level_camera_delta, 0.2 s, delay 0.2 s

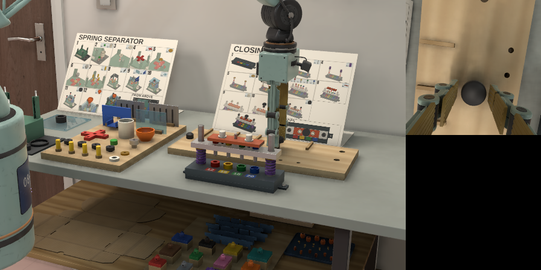R 210 509 1605, 1 100 0, -41 0 -91, 56. Base. Camera 579, 0 30 95, 100 0 0

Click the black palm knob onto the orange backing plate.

R500500500500500500476 B500500500
